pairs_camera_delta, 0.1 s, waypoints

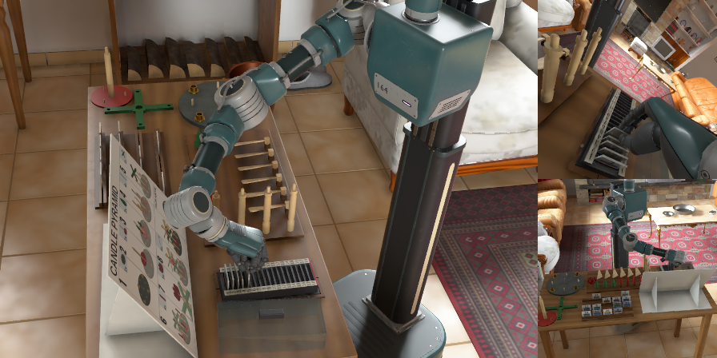R -46 185 1490, 4 77 63, 99 -11 6, 2, tips 14 38 124, 24 53 126, 6 55 125, -10 43 56, -22 41 51. Base. Camera 1155, 5 -78 -63

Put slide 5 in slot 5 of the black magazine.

position x=+0 y=+0 z=+0 grip=+4 thumb thumb_x=+0 thumb_y=-3 thumb_z=+0 index index_x=+0 index_y=+2 index_z=+0 middle middle_x=+0 middle_y=+1 middle_z=+0 ring ring_x=+1 ring_y=-1 ring_z=+1 little little_x=+1 little_y=-1 little_z=+1 | base forward=+0 left=+0 turn_left=+0.0
